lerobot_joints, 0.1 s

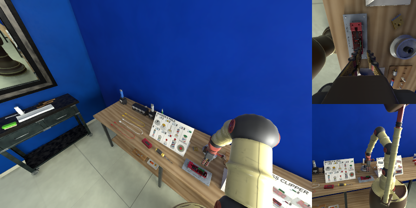R joints 37 8 45 99 0 28 -82, 407 -278 138, 0 0 -100, 72 -70 0, 19. Torso joints 306. Base. Camera 60 176 1014, 80 -13 -59, -16 -99 0
{"j1.pos": 36.6, "j2.pos": 7.7, "j3.pos": 45.4, "j4.pos": 98.6, "j5.pos": 0.0, "j6.pos": 28.3, "j7.pos": -82.4, "grip.pos": 14, "t1.pos": 306.1, "forward.pos": 0.0, "left.pos": 0.0, "turn_left.pos": 0.0}

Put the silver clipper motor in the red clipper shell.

{"j1.pos": 37.4, "j2.pos": 10.9, "j3.pos": 40.8, "j4.pos": 92.4, "j5.pos": -0.1, "j6.pos": 36.2, "j7.pos": -83.1, "grip.pos": 30, "t1.pos": 306.0, "forward.pos": 0.0, "left.pos": 0.1, "turn_left.pos": 0.0}
